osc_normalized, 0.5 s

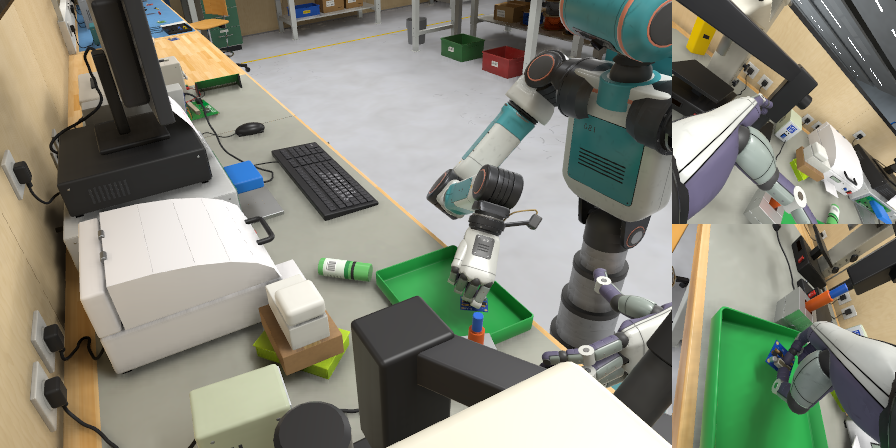R 454 73 900, 19 -16 -97, 65 76 0, 0, tips 18 38 103, 19 58 103, 7 33 74, -8 29 66, -17 31 59. L 521 331 1114, 37 -91 -17, -92 -39 9, 93, tips 14 37 105, 21 -131 99, 4 -132 103, -13 -132 99, -32 -124 77. Camera 932 648 1567, -30 -78 -55, -91 41 -9

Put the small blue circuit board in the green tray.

[0.007, 0.127, -0.233, 0.003, 0.012, -0.008, 1.00, 0.002, -0.002, 0.006, -0.002, 0.010, 0.004, 0.000, 0.000, -0.017, 0.001, 0.000, -0.009, 0.001, 0.001, -0.016, 0.000, 0.000, 0.000, 0.000, 0.000, 0.000, -1.00, 0.000, 0.000, 0.000, 0.000, 0.000, 0.000, 0.000, 0.000, 0.000, 0.000, 0.000, 0.000, 0.000, 0.000, 0.000]
